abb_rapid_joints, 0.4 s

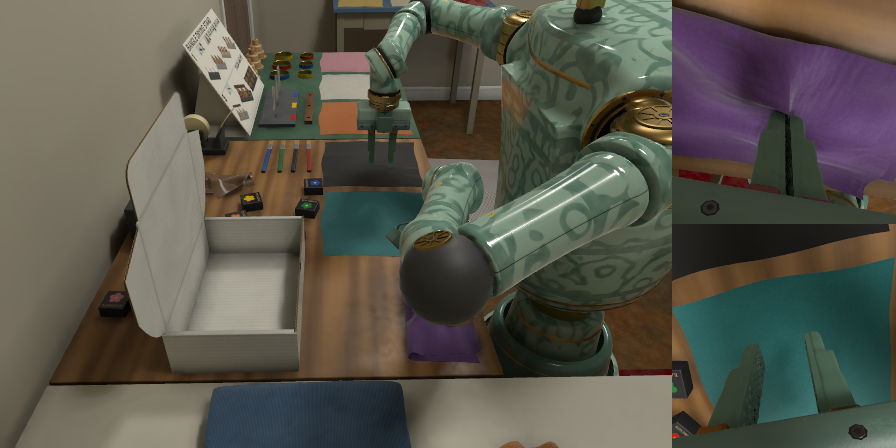R joints 101 65 -100 137 114 -101 14, 359 -252 113, 0 -1 -100, -100 1 0, 31. L joints 91 33 -110 139 94 -96 136, 288 117 37, 0 0 -100, -4 -100 0, 2. Torso joints 265. Base. Camera 470 786 648, -1 -82 -57, -100 1 0
T_ROB_R: MoveAbsJ [101.0,65.4,-100.2,137.0,113.6,-100.6,13.9], vmax, fine, tool0;
T_ROB_R: g_MoveTo 31.4;
T_ROB_L: MoveAbsJ [91.1,33.4,-110.2,139.3,94.3,-96.1,136.2], vmax, fine, tool0;
T_ROB_L: g_MoveTo 1.7;
Set_torso [264.8];
Set_base [0.0,0.0,0.0];

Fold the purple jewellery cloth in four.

T_ROB_L: MoveAbsJ [93.2,33.4,-109.4,140.2,97.1,-96.4,136.5], vmax, fine, tool0;
T_ROB_L: g_MoveTo 4.1;
